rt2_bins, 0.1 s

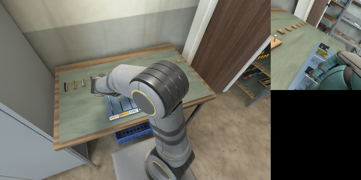R 422 33 64, 31 -10 -95, -5 -99 9, 0, tips 13 33 103, 20 44 106, 5 43 105. Base. Camera 10 135 622, 58 -20 -79, -32 -95 0

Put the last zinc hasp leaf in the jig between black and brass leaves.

0 128 128 128 128 128 128 255 128 128 128 128 128 128 128 128 128 128 128 128
